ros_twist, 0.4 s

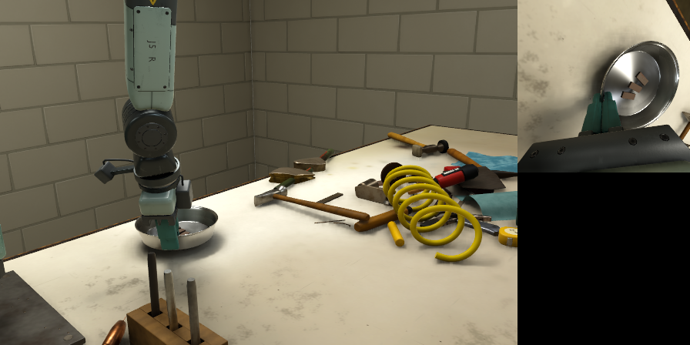R 284 281 934, 0 33 -94, 0 94 33, 5. Camera 449 -458 1264, -2 96 -28, 100 1 -3

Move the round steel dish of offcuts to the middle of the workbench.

twist: {linear: {x: 0.000, y: 0.000, z: 0.063}, angular: {x: 0.00, y: 0.00, z: 0.00}}
gripper: {position: 0.001}
